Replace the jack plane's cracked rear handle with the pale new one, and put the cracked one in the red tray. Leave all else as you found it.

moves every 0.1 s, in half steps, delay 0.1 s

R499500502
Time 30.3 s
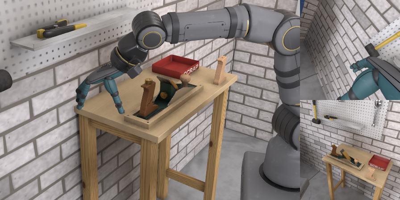C527 R474612459500600500403500522080t513490603i518589604m503590605e577568472

B500496500
B500485500
B500470500
B500456500
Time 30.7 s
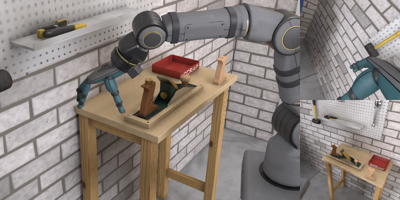C527 R475612464500600500403500522080t513490603i518589604m503590605e578568478

R502498507 B500445500
B500439500
B500438500
B500441500
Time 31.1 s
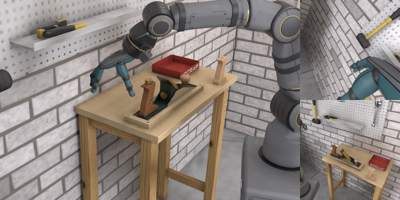C527 R481612489500600500403500522080t513490603i518589604m503590605e584568502

R498500499 B500448500
B500458500
B500472500
B500487500
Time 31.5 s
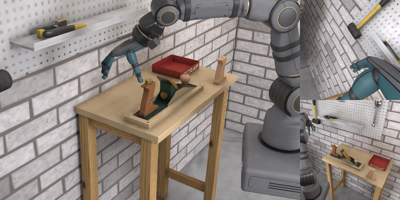C527 R485612507500600500403500522080t513490603i518589604m503590605e588568519

hold
hold
hold
hold
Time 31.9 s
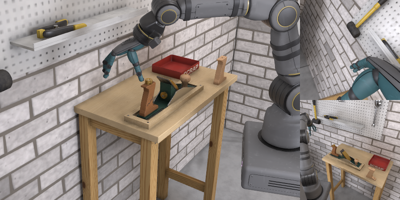C527 R485612506500600500403500522080t513490603i518589604m503590605e588568520

hold
hold
Ri501500500
Ri502500500m501500500
Rm502500500
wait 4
R499500514500510500500t500502501i500495501m500498500
R498500530500522500500t500507501i500490501m500492500
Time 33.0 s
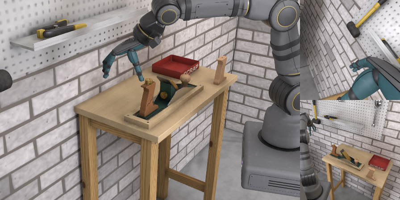C527 R485612507500600500403500522080t513490603i520589604m505590605e588568520

R496502556500542500500t500512501i500486501m500488500
R494504575500560500500t500512501i500488500m500488500
R497506599500578500500i500489500m500488500
R501508617500592500500t500505499i500489500m500488500
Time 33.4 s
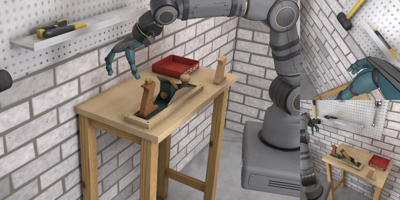C527 R484612516500600500411500546060t513502606i520573606m505577605e586569519

R510512631500602500500t500503498i500496500m500489500
R522516635500610500500t500507499i500495500m500495500
R537520629500614500500t500510500m500496500
R548524617500614500500t500511500i500492499m500494499
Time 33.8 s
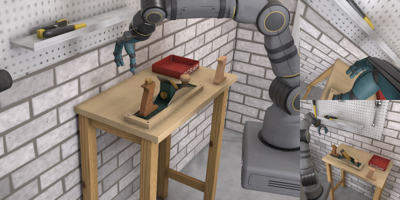C527 R487614537500600499453501588044t513508605i520565606m505566605e579573519

R557530599501612498500t500501500i500499500m500498500
R560534584501610498500t500501500i501500500m500499500
R559534565501602498500i500503500m500502500
R552532551501594498500
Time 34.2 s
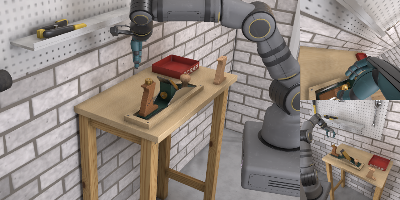C527 R496620554500600499516501599036t513514605i520562605m505563605e572577520

R540524537501574498500t500501500m500501500
R529518524501554498500
R517510515500530500500
hold
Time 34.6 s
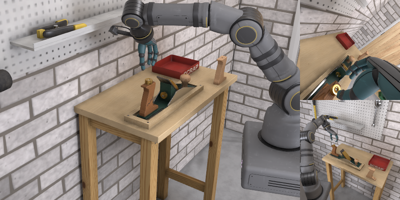C527 R502624560500600500555500583036t513514605i520564605m505564605e567580521

hold
hold
R501508498500508500500t500502500i500498500m500498500
R501518496500518500500t500509499i500497500m500497500
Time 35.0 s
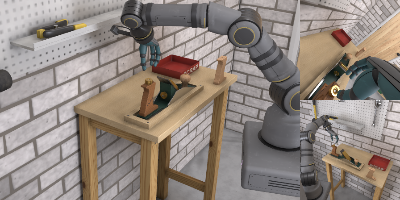C527 R503624560500600500558500581036t513515605i520564605m505564605e567580521

R500530493500534500500t500502500i500499500m500499500
R500538493500544500500
R500544493500546500500
R499544494498540499500
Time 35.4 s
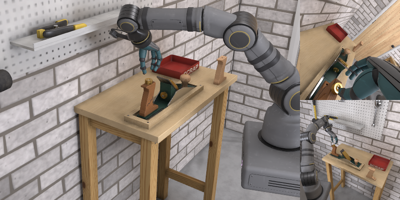C527 R503629559500600500573500569031t513518605i520562605m505562605e562585522

R500540497498530499500
R500532500500522500500
R500520500
R502508501500506500500
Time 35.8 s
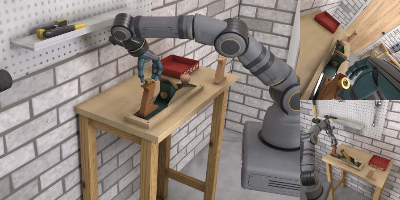C527 R503636558500600500584500555032t513517605i520562605m505562605e559589523

hold
hold
hold
Rt500506500i500495500m500495500
R500500500500498500500t500511500i500489500m500489500
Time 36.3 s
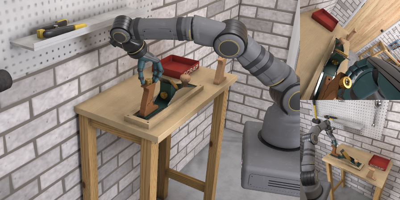C527 R503636558500600500584500553032t513517605i520562605m505562605e558589523

R500500500500496500500t500503499i500499500m500499500
R500500500500492500500t500507498i500498499m500498499
R502500501500482500500t501511496i499497498m500497498
R502498501500470500500t501513497i499494499m500495498
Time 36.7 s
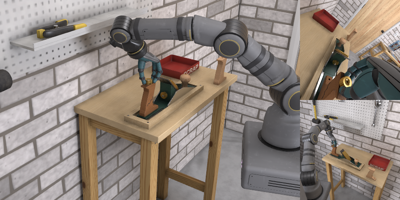C527 R503636558500600500583500556021t513523604i520557605m505557605e559588522

R502498501500448500500t501512497m500496499
R502498501500424500500
R503498502500394500500i500495499m500496499
R503498502500370500500t499512497i500494499m500495499
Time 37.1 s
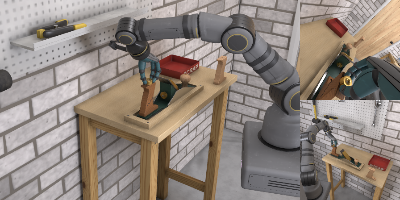C527 R503636558500600500561500579018t514525604i519556605m505555604e568580519

R503498502500358500500
R503498502500354500500m500496499
R502498501499356502500
R500498503499362502500
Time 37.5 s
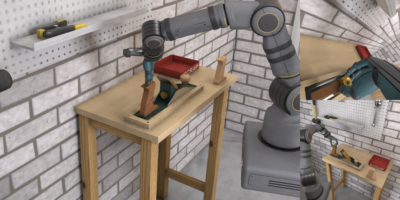C527 R503636558501600499484501599018t514525604i520556605m505555605e587568523

R500498503499372502500
R500498503500384503500
R500498503500394503500
R499498504500402503500
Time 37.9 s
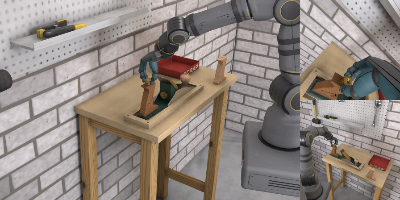C527 R504636558501600499422501562017t514526604i520556606m505556605e599566527

R499498504500404500500
R499498504500404500500
R498498503499400502500
R498498503498392503500
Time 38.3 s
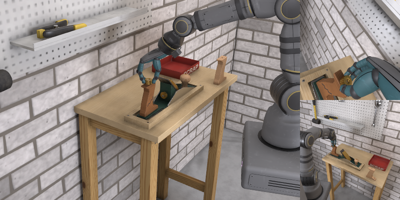C527 R504636558502600500401501511017t514526604i520557606m505556605e597566529

R499498502498382503500t499510497i499492498m500494498
R499498502497372500500
R499500502497364500500
R499500502497358500500
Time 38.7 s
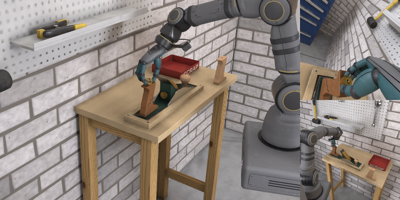C527 R504636558501600501416501446017t513526604i520556605m505556605e584570534

R499500502497360500500
R499500502497378500500
R500500500497404500500
R502500501497440500500
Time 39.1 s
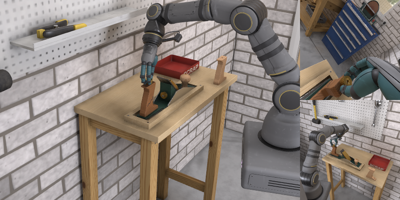C527 R503636559500600500478500402017t513525604i520556605m505556605e569581542

R502500501500470500500
hold
hold
hold
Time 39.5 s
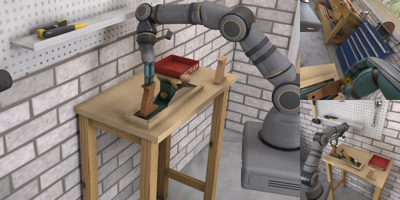C527 R503636559500600500498500400017t512525604i520555605m505556605e567584544

R502500501500508500500t500506498i499497499m500497499
R502498501500518500500t501500500i500500501m500499500
R502498501500542500500t500499500i500501500m500501500
R502500501500566500500t500499500i500501500m500502500e541458471
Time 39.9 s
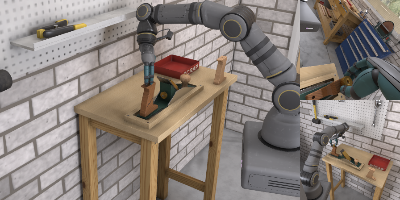C527 R503636559500600500492500400019t512524604i520556606m505556605e568582543

R502500501500600500500t500498500i500502500m500502500
R500498500500628500500t500497500i500503500m500502500
R500498500500646500500t501495500i500505500m500504500
R500498500500650500500m500502500
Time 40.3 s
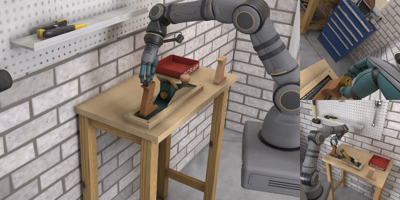C527 R503636559500600500438500422025t512521604i521559606m505559605e581572535

R502498501500638500500i500502500
R500498500500624500500
R499496502500612500500t500499500
R497496500500604503500i499499500
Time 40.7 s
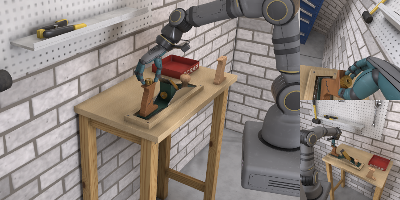C527 R504636558502600500401502490030t513518604i521562606m505561605e596566529

R497496500500598503500
R496498499500596503500
R497500500502600501500
R497500500502606501500
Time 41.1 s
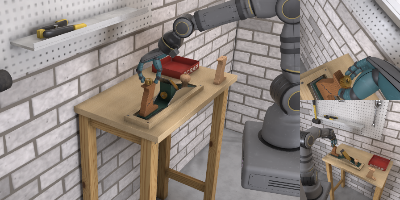C527 R504636558501600499411502545030t513518604i520561606m505561605e599565527

R499498502502616501500
R498498503502630501500
R499500502502644501500
R497500500503652500500
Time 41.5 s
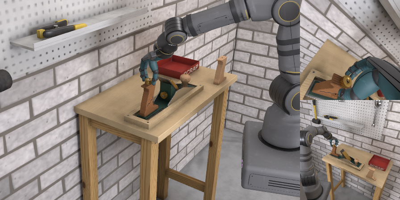C527 R504636558500600498460502591030t513518604i520561606m505561605e589568523

R498500499503654500500
R497500500501654498500
R499502502501646498500
R500502500500624497500
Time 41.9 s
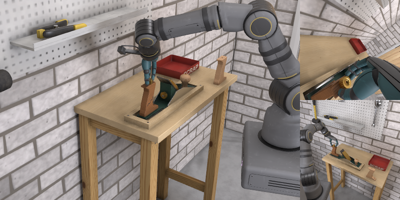C527 R503636558499600500546501589030t513518604i520561606m505561605e567580520

R502502501501592498500
R502500501500552500500
R502498501500524500500
hold
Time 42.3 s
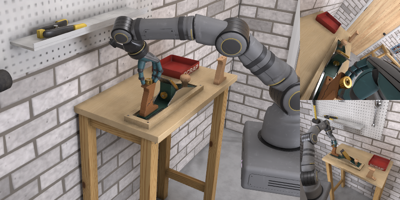C527 R503636558500600500584500555030t513518604i520561606m505561605e559588523

hold
R500500503
hold
hold
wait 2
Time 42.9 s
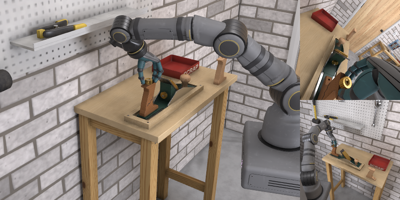C527 R503636558500600500585500553030t513518604i520561606m505561605e558589523

R500500503
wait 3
Rt500501500i500497500m500499500
R500498500500498500500t500507500i500494500m500495500
R500498500500494500500t500510500i500494500m500495500
R500498500500490500500t500504500i500493500m500495500
R502500501500482500500t500499500m500495500
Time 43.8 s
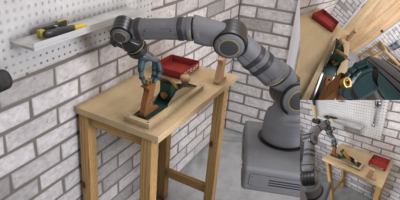C527 R503636558500600500584500555021t513523605i520555606m505557605e559588523

R502500501500472500500t500501500i500498500m500497500
R501500498500448500500t500508498i500497498m500498499
R501500498500424500500t501514497i499495498m500498498
R500498500499394502500i499494498m500497498
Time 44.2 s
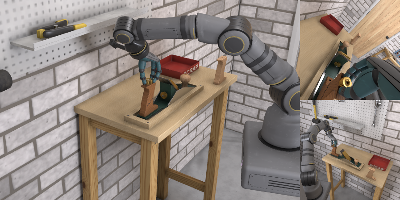C527 R503636558500600500571500571019t513522605i520554606m505554605e564583520

R502498501499372502500t500511497
R503498502500358500500t500512497i499493498m500496499
R504498501500354500500t500514496i499492498m500495498
R503498502500356500500
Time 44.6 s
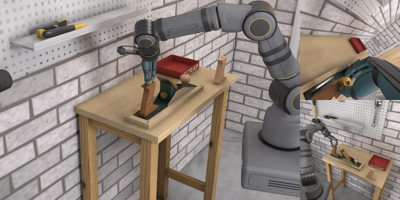C527 R503636558500600499506501600018t514523605i520554606m505554605e583570521

R503496502500362500500
R502496504502374501500i499491497
R500496503500384503500
R500498503499394502500
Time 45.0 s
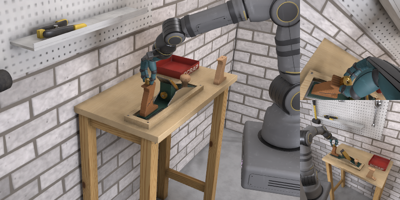C527 R503636558501600500433501574017t514524604i521555606m505555605e597566527

R500496503499402502500
R502498504500406500500
R501498506499404502500
R499498504499400502500
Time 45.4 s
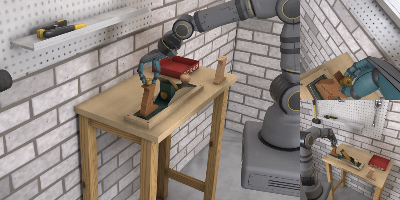C527 R504636558501600500403501525017t513525604i521555606m505555605e599565528

R499498504498392503500
R499498504498382503500
R498498503498372503500
R498498503497364500500
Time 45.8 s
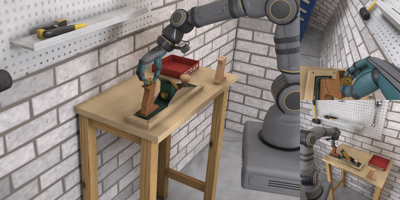C527 R504636558501600501407501463017t513525604i521555606m505555605e589568532

R498498503497358500500e389560547
R498498503497358500500
R498498503497376500500
R500498503497402500500
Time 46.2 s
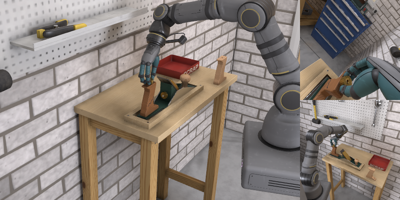C527 R503636558500600501463501407017t513525604i521555606m505555605e572578540

R500498503498440499500
hold
hold
R500498503498498499500
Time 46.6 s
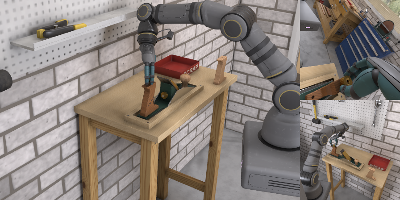C527 R503636558499600500497500400017t513525604i521555606m505555605e567583542

hold
hold
R500498503500506500500t500506498i499495499m500497499
R500498503500518500500t500499500i500499500m500499500
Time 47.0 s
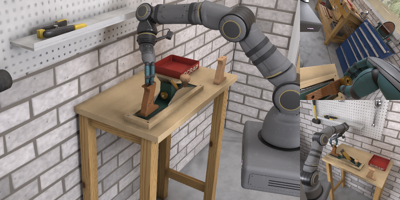C527 R503636558500600500497500400017t513525604i521555606m505555605e567583543

R500498503500540500500i500501500m500501500
R500498503498566499500t500498500i500502500m500501500
R500498503500600500500t500498500i500502500m500502500
R502498501500628500500t500497500i500502500m500502500
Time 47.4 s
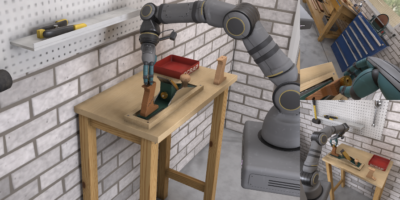C527 R503636559500600500472500404021t513523604i522557606m506557605e573577540

R502498501500646500500t500495500i499505499m500505500
R501498498500650500500i499504499m500503500
R500498500500638500500i499502500
R500498500500624500500
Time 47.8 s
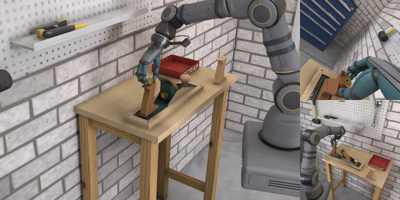C527 R504636558501600500410501456030t513518604i521562605m506561605e590568531

R499498502500614500500
R497498500500604503500
R496496499500598503500
R496496499500594503500
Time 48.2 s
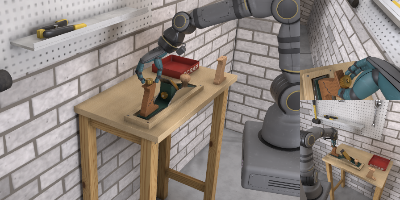C527 R504636558502600500402502520030t513518604i520561606m506561605e599565528

R497498500502600501500
R498498503502606501500
R498498503502616501500
R498500503502630501500
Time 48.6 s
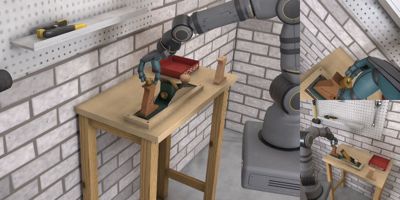C527 R504636558501600499429502570030t513518604i520561606m506561605e596566526

R499500502502644501500e400534457
R499500502503652500500
R498500499503654500500
R498500499501654498500
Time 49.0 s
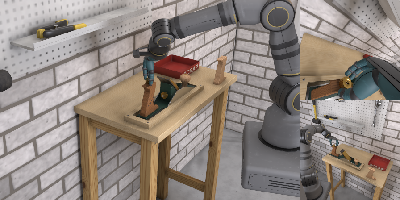C527 R504636558500600499503501600030t513518604i520561606m506561605e578573519

R498502499501646498500
R499502502501624498500
R500502500501592498500
R502500501498554499500
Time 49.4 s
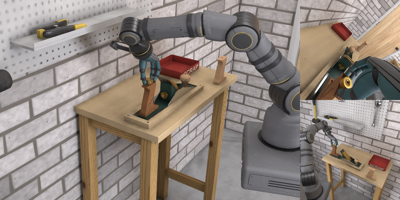C527 R503636558500600500575500567031t513518604i520561606m506561605e560587520

hold
hold
R500498503500500500500
hold
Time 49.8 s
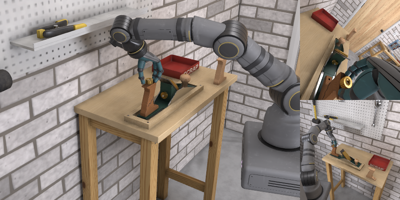C527 R503636558500600500584500554031t513518604i520561606m506561605e558589522

Rt500501500i500497500m500498500
Rt500505500i500494500m500495500
R500500500500498500500i500493500m500495500
R502500501500496500500t500505500i500493500m500495500
R502500501500494500500t500504500i500494500m500494500
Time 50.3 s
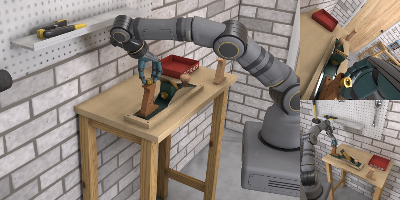C527 R503636558500600500584500554021t513522604i520555606m506557606e558589522

R502500501500486500500t500499500i499498499m500499499
R500500500500476500500t500505499i499496499m500498499
R501500498500454500500t501511497i499494498m500496498
R501498498500432500500t501515496i499493498m499494498
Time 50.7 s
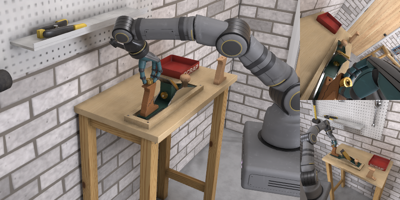C527 R503636558500600500576500565019t513523604i520553606m506555605e561586520

R501498498500402500500t500513496
R501498498500378500500t499514496i498492497m500494498
R503498500500360500500
R503498500500354500500
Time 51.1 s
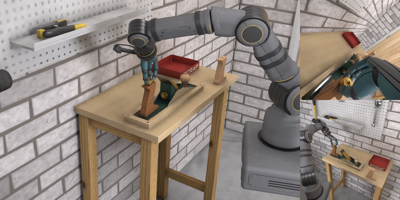C527 R503636558500600500523500597017t514523604i520553605m505554605e576574518

R504498501500354500500
R503498502499358502500
R503496502499366502500
R503496502499376502500
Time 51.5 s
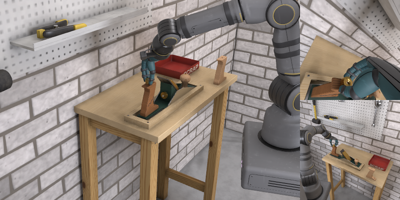C527 R503636558501600499444501583017t514524604i520553605m506554605e594567525

R503496502502388501500
R504498505502398501500t498512497i499491498
R502498507502404501500
R502498507499404502500
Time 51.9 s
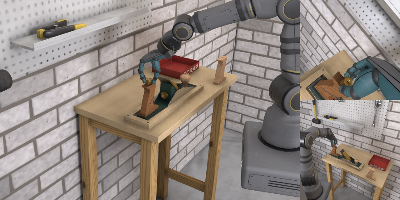C527 R504636558501600500406501534017t514525604i521554606m506555605e600566528

R501498506499402502500
R500498507499394502500
R500498507499384502500
R500498507498374503500
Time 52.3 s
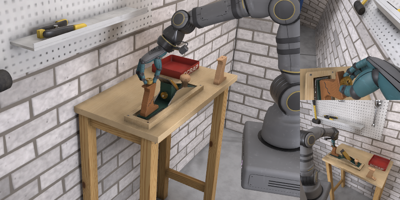C527 R504636558502600500403502475017t514525604i521554606m506556605e593567530

R500498507498366503500t497511496m499492497
R500498507498360503500
R498500506499356502500
R498500506497370500500
